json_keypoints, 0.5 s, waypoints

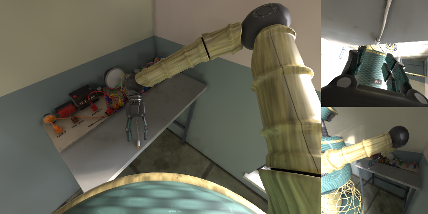R 421 110 61, -81 -11 -57, 13 -99 1, 54. Base. Camera 130 2 567, 68 2 -74, 3 -100 0
{"arm": {"points": [518.9, 123.3, 129.6, 416.6, 146.7, 60.6, 426.2, 73.0, 61.5]}, "base": [0.0, 0.0, 0.000]}

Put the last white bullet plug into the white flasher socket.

{"arm": {"points": [517.1, 126.8, 98.9, 416.7, 135.9, 30.1, 422.4, 92.0, 30.3]}}
